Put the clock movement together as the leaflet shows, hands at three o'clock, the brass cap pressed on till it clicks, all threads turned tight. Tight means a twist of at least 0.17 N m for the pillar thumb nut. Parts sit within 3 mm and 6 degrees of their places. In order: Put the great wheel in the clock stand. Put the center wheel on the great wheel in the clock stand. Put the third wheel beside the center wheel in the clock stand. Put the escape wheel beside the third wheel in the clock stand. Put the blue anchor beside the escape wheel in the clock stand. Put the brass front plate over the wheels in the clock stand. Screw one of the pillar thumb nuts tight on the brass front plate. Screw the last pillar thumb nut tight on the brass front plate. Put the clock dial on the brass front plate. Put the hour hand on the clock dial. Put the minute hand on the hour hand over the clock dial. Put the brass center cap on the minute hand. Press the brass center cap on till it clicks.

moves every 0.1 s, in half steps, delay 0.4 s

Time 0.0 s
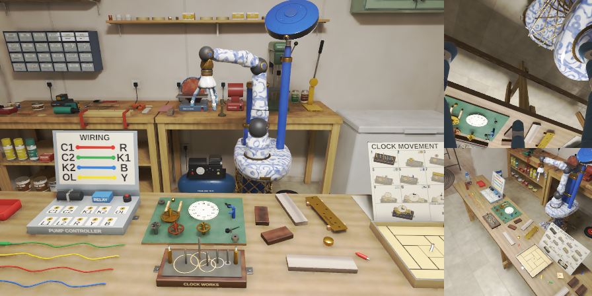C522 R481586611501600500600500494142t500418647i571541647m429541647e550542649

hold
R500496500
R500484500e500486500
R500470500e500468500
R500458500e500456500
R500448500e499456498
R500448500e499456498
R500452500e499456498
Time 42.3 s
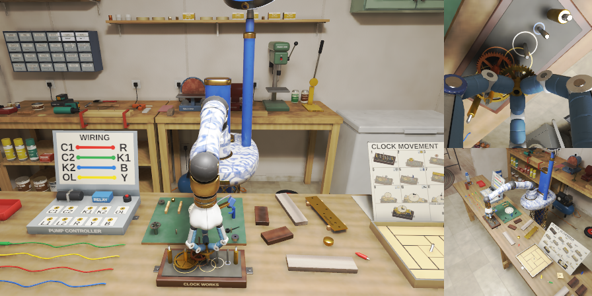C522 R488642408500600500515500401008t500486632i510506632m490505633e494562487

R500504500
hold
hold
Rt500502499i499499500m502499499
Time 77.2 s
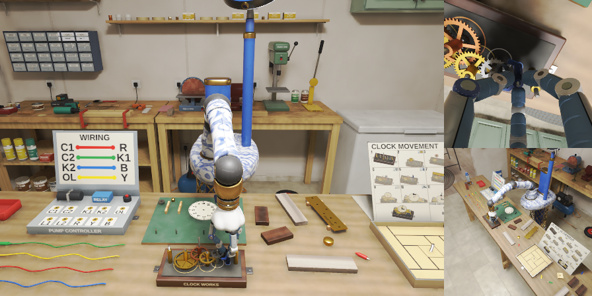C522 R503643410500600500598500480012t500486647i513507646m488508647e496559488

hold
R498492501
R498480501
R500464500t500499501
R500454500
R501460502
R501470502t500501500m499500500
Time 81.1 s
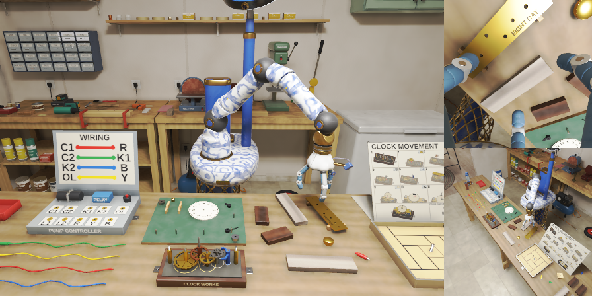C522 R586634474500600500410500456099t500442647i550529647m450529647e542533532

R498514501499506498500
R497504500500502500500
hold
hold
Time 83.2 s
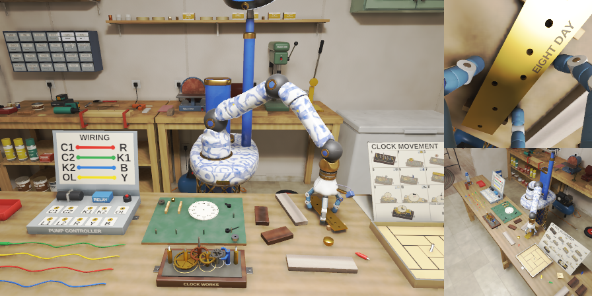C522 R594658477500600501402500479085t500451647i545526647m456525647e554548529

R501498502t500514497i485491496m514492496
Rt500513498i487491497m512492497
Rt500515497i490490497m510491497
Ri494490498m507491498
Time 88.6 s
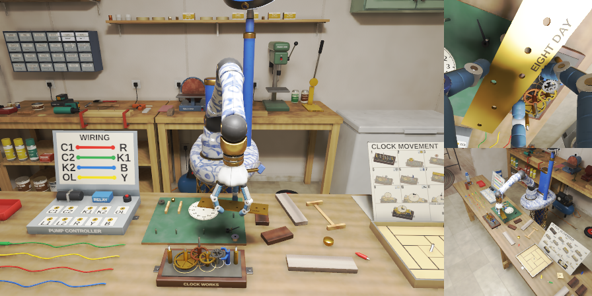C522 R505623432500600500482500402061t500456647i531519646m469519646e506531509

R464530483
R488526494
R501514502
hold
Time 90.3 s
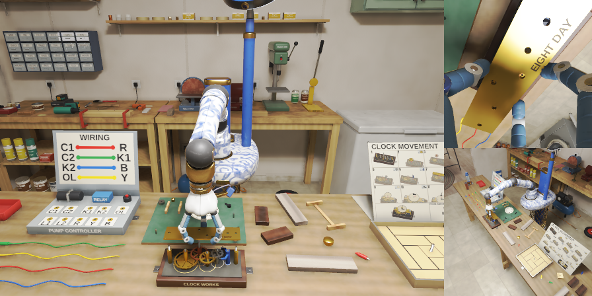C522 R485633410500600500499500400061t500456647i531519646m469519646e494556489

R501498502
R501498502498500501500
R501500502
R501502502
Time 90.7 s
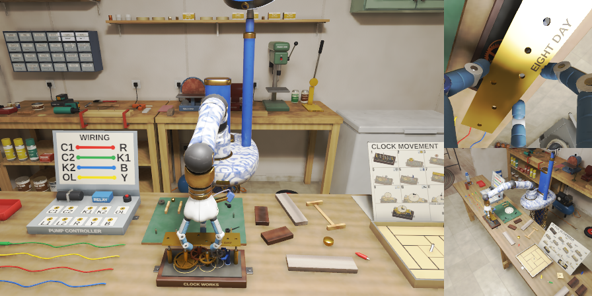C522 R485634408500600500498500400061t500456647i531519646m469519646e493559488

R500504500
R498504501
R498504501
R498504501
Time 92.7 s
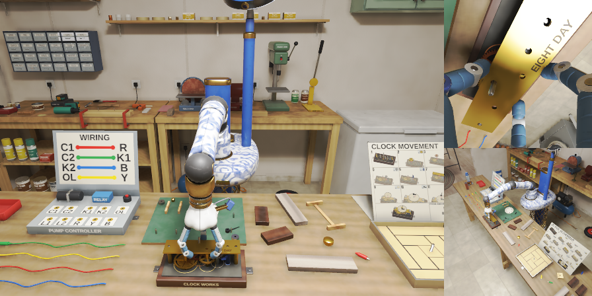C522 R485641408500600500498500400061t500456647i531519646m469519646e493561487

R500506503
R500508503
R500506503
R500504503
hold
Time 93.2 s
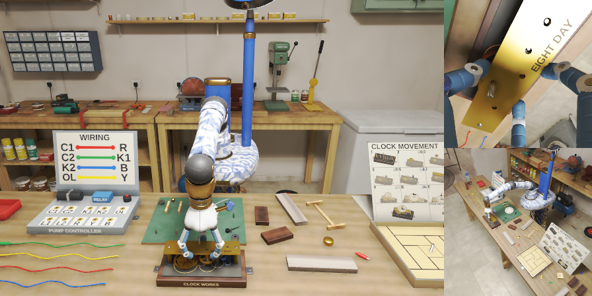C522 R485642408499600499498499400061t500456647i531519646m469519646e494560487

hold
R500502503500498500500t500512498i498492499m503494499
Rt500504500i500497500m501497500
Rt500499500i501500500m499500500
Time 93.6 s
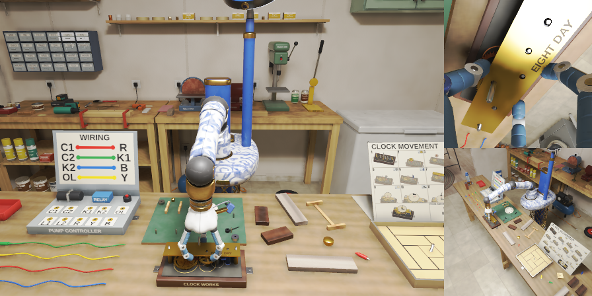C522 R485643408499600499498499400061t500457646i531519646m469519646e494561487

Rt500498500m498500500
Rt500498500i502500500m498500500
Rt500498500i503500500m497500500
Rt500495500i508502500m493503500
Rt500490500i516506500m484507500
Rt500492500i517506500m483507500
Rt500497500i511504500m491504500
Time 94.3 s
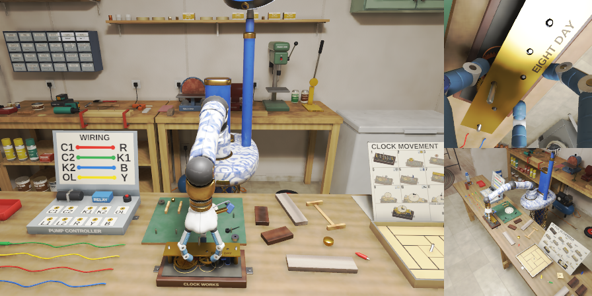C522 R485643408499600499499499400066t500454647i532522646m468521646e494561487

Ri502501500m498500500
Ri498499500m502499500
hold
hold
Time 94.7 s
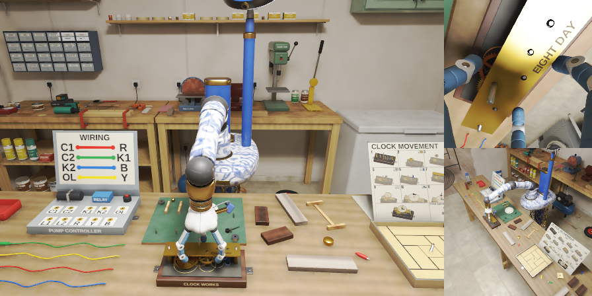C522 R485643408499600499499499400092t500446647i547527647m453527647e494561487

R500496500
R500484500
R500470500
R500462500
R498464501
R500478500
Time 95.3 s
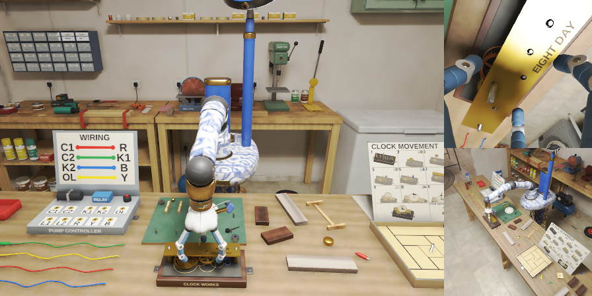C522 R485642408499600499499499400091t500447647i547527647m454527647e494560487

hold
R500498500
hold
R500496500t500502500i498499500m503499500
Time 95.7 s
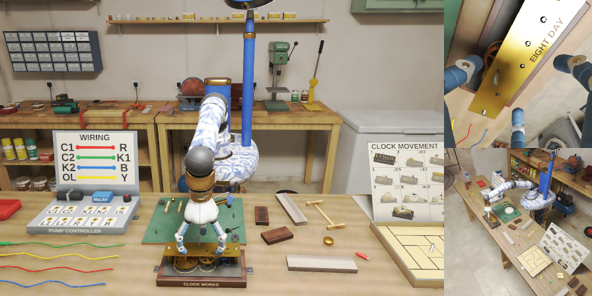C522 R485636408499600499499499400091t500447647i547527647m454527647e493558488

R500484500t500507500i493496500m507496500
R502470503t500511500i490494500m510494500
R512456519500490500500t500512500i490494500m510494500
R527454538500478500500t500512500i490494500m510494500
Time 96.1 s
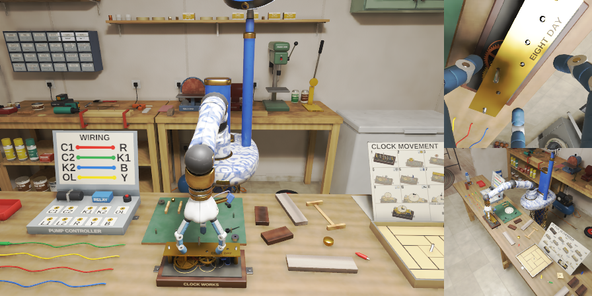C522 R485635408499600499499499400090t500447647i546527647m454526647e493558488

R542462558500464500500t500512500i489494500m510494500
R555478574501452502500t500512500i489494500m510494500
R560492580503442500500t500502500i498499500m502499500
R558502579503438500500t500505498i494496498m507496498
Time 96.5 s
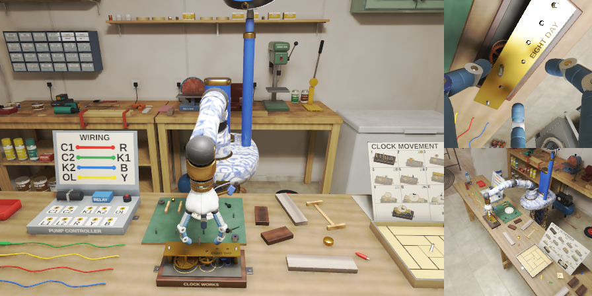C522 R486628410499600498504499400068t500459647i537521647m464521647e494554490

R552516574503438500500t500503500i496498500m503498500
R551532569503438500500t500504499i496498499m504498499
R544554560503440500500t500506499i493496498m506496498e511486517
R535572546503444500500t500499500i500500501m500500501e510502500
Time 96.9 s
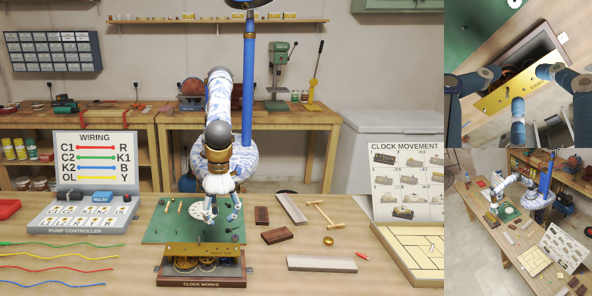C522 R498625425500600498539499408047t500469647i528516647m472516647e498538502

R520576530503456500500t500502499i496498499m503498499e503514485
R511570514502468499500t500498501i502501501m498501501e500520477
R504550505502480499500m499501501
R501532502500488500500i502501501
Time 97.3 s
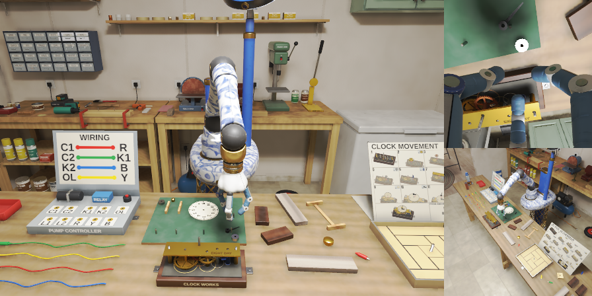C522 R509635440500600500578500438034t500475645i521512645m478512645e501531509

R500516503
hold
hold
hold
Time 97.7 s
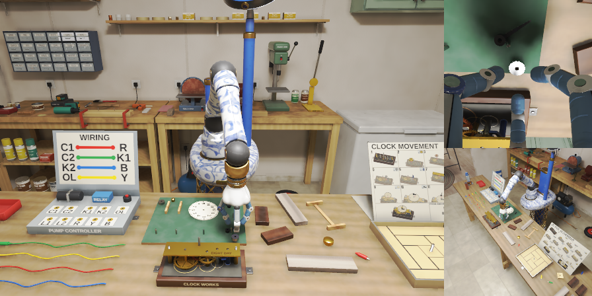C522 R510646442500600501588500452037t500473646i522513646m477513646e501534506

R499512496
R498524494
R496536495
R498538497
R499530498
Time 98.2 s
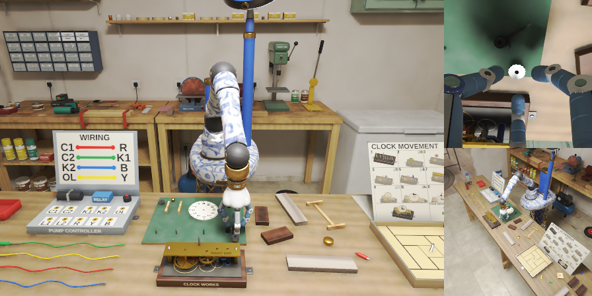C522 R510647442500600500588500453038t500473646i523513646m476514647e501534505

R500520500
hold
hold
R500500500
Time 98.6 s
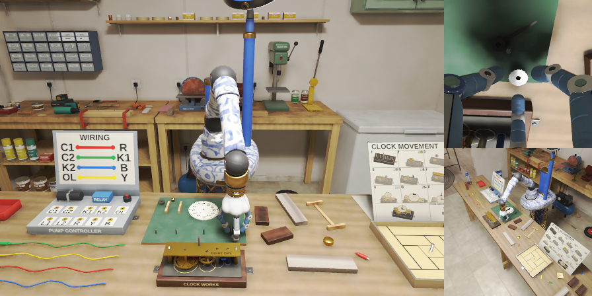C522 R510654441500600500588500453038t500473646i523513646m476514647e501538502

hold
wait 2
Rt500504500i496498500m505497500
hold
Rt500504500i496498500m505497500
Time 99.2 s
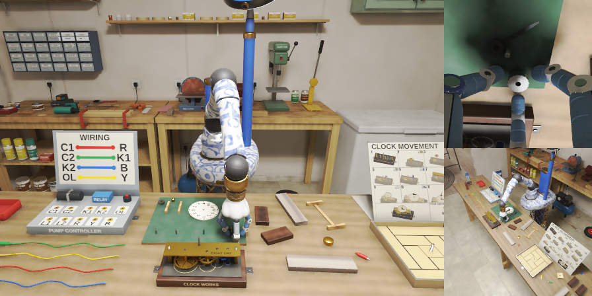C522 R510656441500600500588500453038t500473646i523513646m476514647e501539501

Rt500504500i496498500m505497500
Rt500504500i496498500m505497500
Rt500504500i496497500m505497500
Rt500504500i496497500m505497499
Rt500501500i498499499m502499499
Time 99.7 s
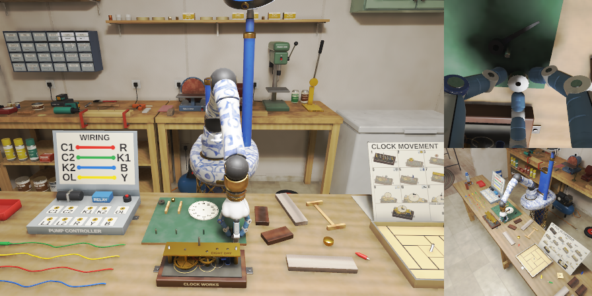C522 R510656441500600500588500453029t500477646i519511646m481511647e501539501

Rt500504498i494497497m506496496
Rt500508496i489495494m511493494
Rt500510495i487493493m513492493
Rt500509496m512493494
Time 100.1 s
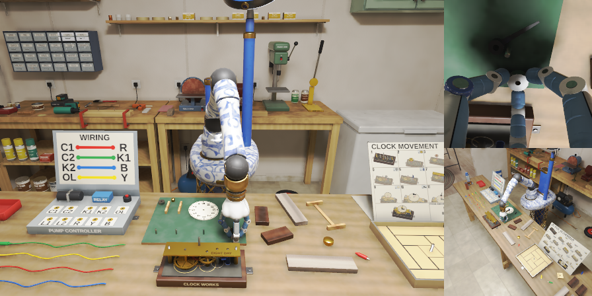C522 R510656441500600500588500453022t500480647i517509647m485509647e501539501

R500494500
R500486500i488494494
R500476500
R498468501
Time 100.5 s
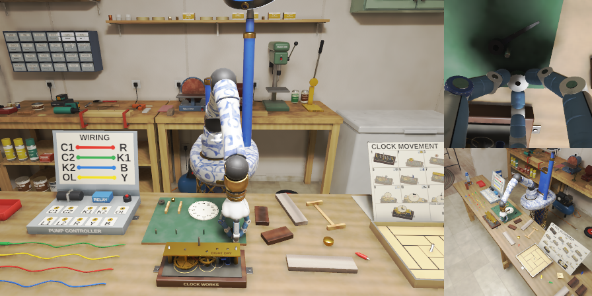C522 R510656441500600500588500453019t500481646i516509646m486508646e501539501

R498470501
hold
hold
hold
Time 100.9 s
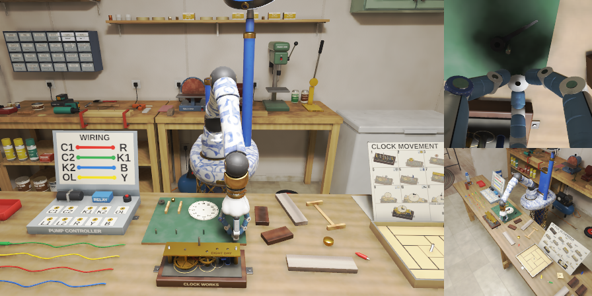C522 R510652441500600500588500453019t500481646i516509646m486508646e501537503

hold
R500486500500494500500
R502470499500482500500
R501450494500462500500
R500440490500442500500
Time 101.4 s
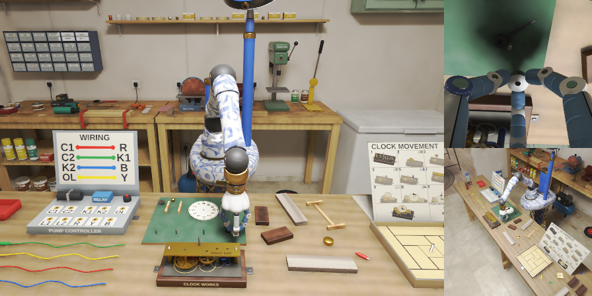C522 R510650441500600500588500453019t500481646i516509646m486508646e500536503

R498436478500426500500
R498442468500416500500
R499454456501410502500
R501468449501410502500
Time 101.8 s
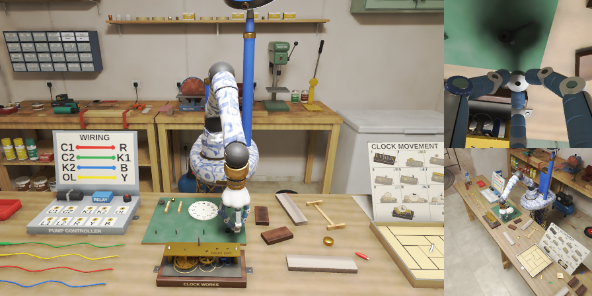C522 R510643440500600500596500471019t500481646i516509646m486508646e498533506

R502482443500408500500
R499494440500410500500
R498502436500410500500
R499506433500416500500
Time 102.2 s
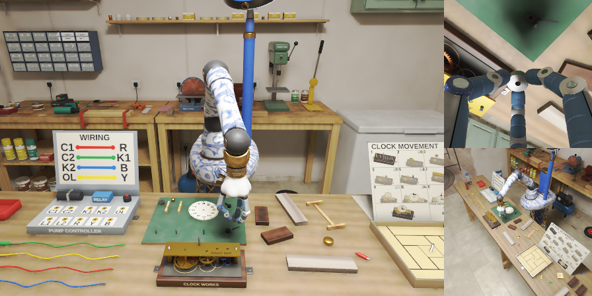C522 R510632433499600500595500531019t500481646i516509646m486508646e493536503

R501514439499430498500
R499520450497446500500
R500524470497466500500
R500524487498482501500
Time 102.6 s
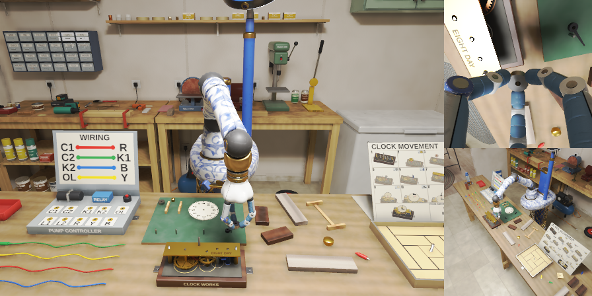C522 R509630422499600501563500578019t500481646i516509646m486508646e491544496

R500514497
hold
hold
R502498499
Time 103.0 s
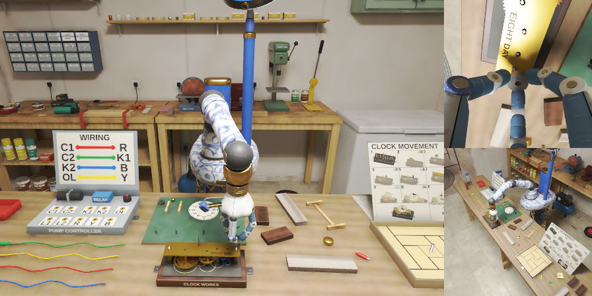C522 R509634411500600501526500596019t500481646i516509646m486508646e491557489

R500500497
R500502497
R499502498
R500504500
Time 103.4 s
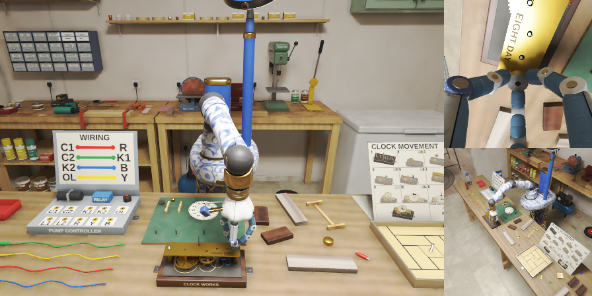C522 R509636411499600500524500597019t500481646i516509646m486508646e492558488

R500506500
R500508500
R500508500i488495494m511492494
hold
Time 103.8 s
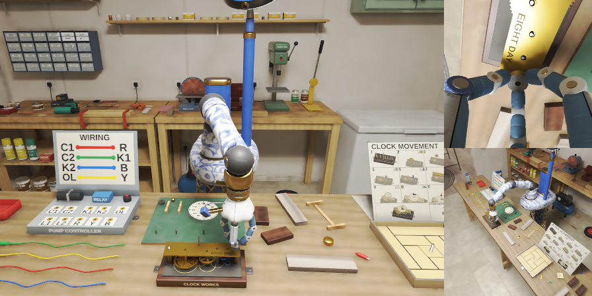C522 R509637410499600500524500597019t500481646i516509646m486508646e492559488

hold
R501502502499516498500
R501502502499534498500
R503502500500556500500i489496495m510493495
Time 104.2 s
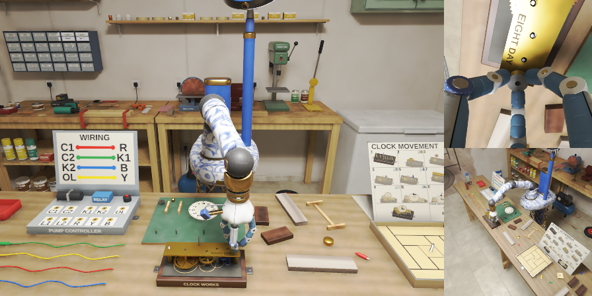C522 R509638410499600500524500597019t500481646i516509646m486508646e492559488

R503502498502576499500
R503502498502596499500
R503502498500608500500
R502502496500614500500
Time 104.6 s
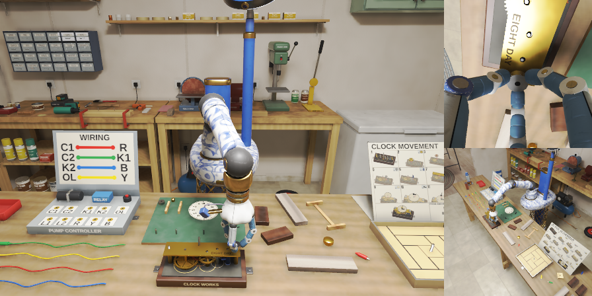C522 R509638410500600499535501594019t500481646i516509646m486508646e492559488

R502502496500614500500m509493495
R502502496500614500500
R502502496499614498500
R501502494499614498500t500508496i488497495
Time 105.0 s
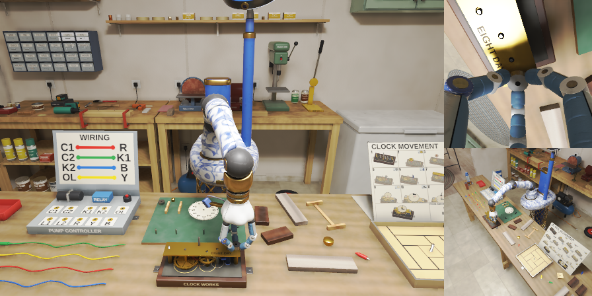C522 R509638410500600500584500554019t500481646i516509646m486508646e495559488

R501502494499614498500m508494496
R499502496499614498500
R499500496499614498500
R499502496500612500500
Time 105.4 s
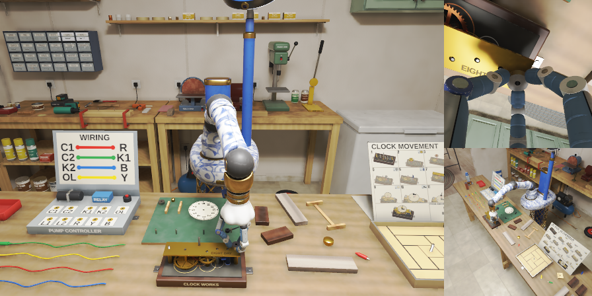C522 R509638409499600500597501475019t500481646i516508646m487508646e498559488

R498502497500614500500
R499502498499614498500i490498496m507495496
R497502500499614498500
R497502500499614498500
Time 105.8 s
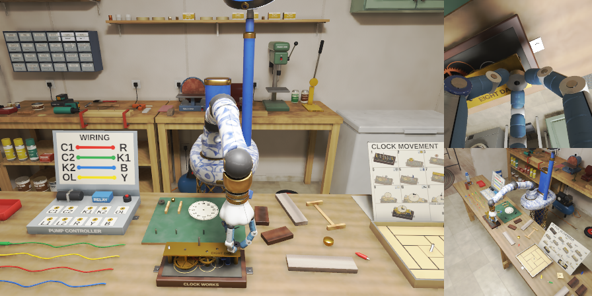C522 R509638409500600500539500408020t500480646i516508646m486507646e501560488

R499502498500614500500
R498500501500614500500
R498502501500614500500
R498502501499614498500t500510496i491496496m510494495
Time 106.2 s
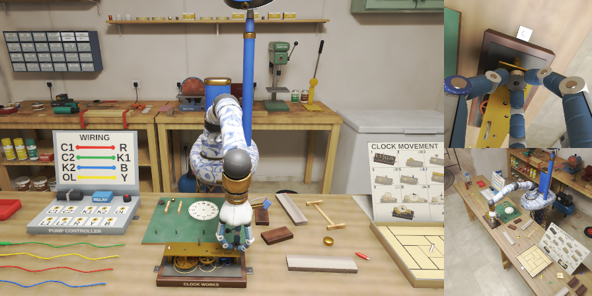C522 R508638409500600500469500405020t500480646i515508646m486507646e503559489

R501502502500614500500e525502506
R501502502500614500500
R501502502500614500500
R502502503500614500500
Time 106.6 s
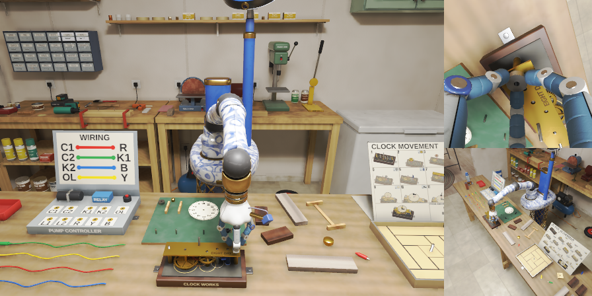C522 R508638410500600500409500459020t500480646i515509646m485507646e507559489

R502502503500610500500
R504502502500598500500
R503502500500576500500
R503502500500544500500
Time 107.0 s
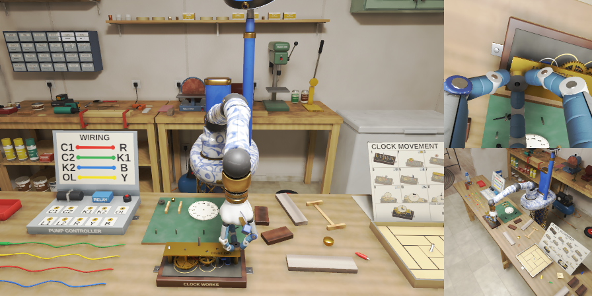C522 R508638410501600500408501538019t500481645i515509646m485508646e511559490

R501502502500516500500
hold
hold
Rt500504498i495498498m504497498
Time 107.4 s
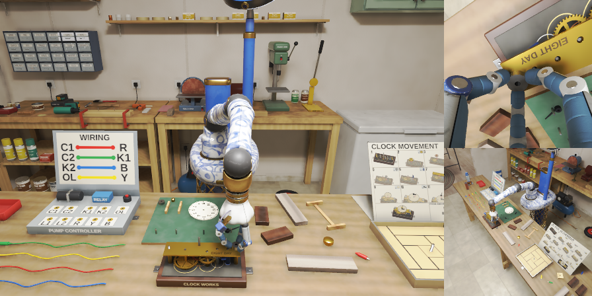C522 R509638410500600500458500591019t500481645i516509646m486508646e514560490

R501502502500496500500t500499500i499500500m501500500
R501502502500486500500i501501500m499500500
R500502500501472502500t500499500i501501500m498501500
R500500500501448502500t500499500i501501500m498501500
R497500500500424500500
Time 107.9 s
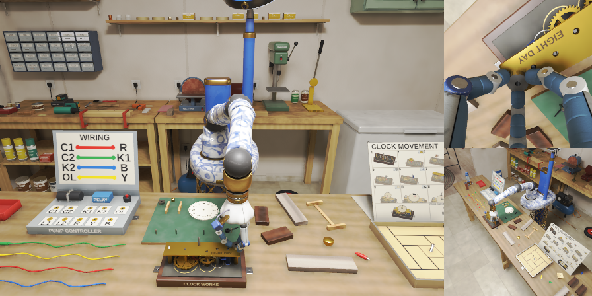C522 R509638410500600499461501592020t500480646i516509646m486508646e514560490

R497498500500404500500
R496498498500392500500t500501500
R498500497500386500500t500501500i501500500m498502500
R498500497500386500500m497502500
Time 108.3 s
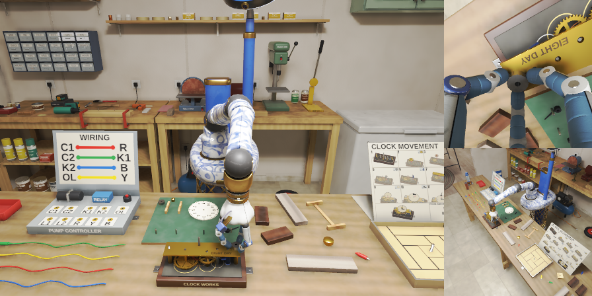C522 R509639410500600500437500578024t500479646i518511646m484509646e513560490

R498500497500384500500
R498500497500386500500
R499500498500386500500
R500498497500386500500
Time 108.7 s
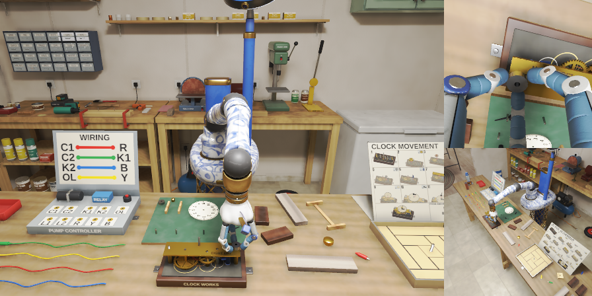C522 R508639410500600500402500521025t500479646i518510646m484509646e510559490

R500498497501384502500
R500500497501384502500
R500500497500386500500
R500500497500386500500
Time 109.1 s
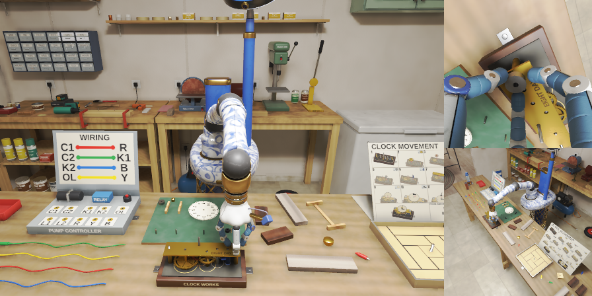C522 R508639409500600500425500434028t500478646i519510646m481511646e505559489

R502500499500384500500t500502499
R502500499500384500500t500503499
R504500499500384500500
R503500500500386500500t500503499
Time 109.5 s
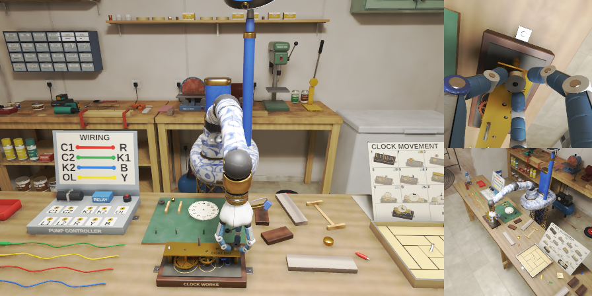C522 R508639409500600500488500401028t500477646i519510646m481511646e503560488

R504500502500386500500t500503499
R504498502498386501500
R502500503498384501500
R502500503501384502500t500503499
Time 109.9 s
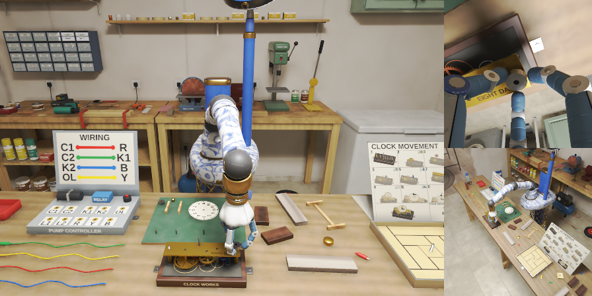C522 R509639409500600500566500425028t500478646i519510646m481511646e500560488

R500500503501386502500
R501500504500386500500
R501498504500386500500t500502499
R501500504500388500500
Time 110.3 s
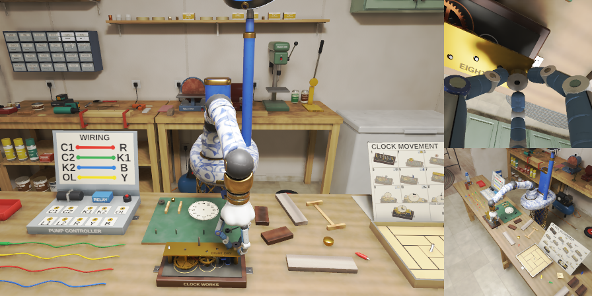C522 R510639409500600500600500498028t500479646i519510646m481511646e497559488

R500500503500402500500t500501499
R498500501500422500500
R497500502500454500500
hold
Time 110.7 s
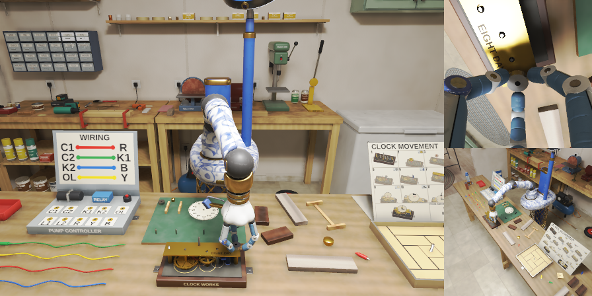C522 R510639410500600500569500572027t500480646i519510646m481511646e494559488

hold
hold
R500498500t500497501i496498500m504498500
R499496498
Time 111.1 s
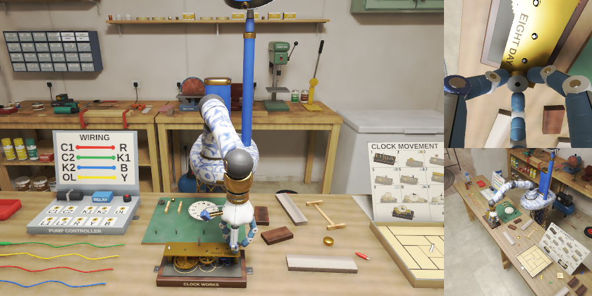C522 R509639410500600500519500598027t500480645i519510646m481511646e491559488

Ri496498500m504498500
R499498498500504500500i495498500m504497500
R500498500500516500500i499500500m502499500
R502498499500534500500t500502500i495497498m504497498
R502500499500560500500t500506498i491495495m508495495
